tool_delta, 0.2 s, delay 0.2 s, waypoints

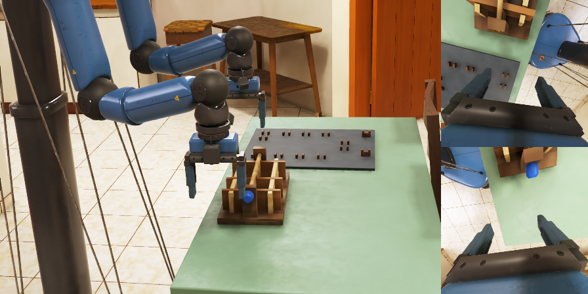R -40 576 1320, 0 100 1, 99 0 -14, 94. L 28 574 1767, 0 100 0, -99 0 14, 94. Base. Camera 705, -2 34 94, 100 6 0

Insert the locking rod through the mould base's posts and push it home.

done
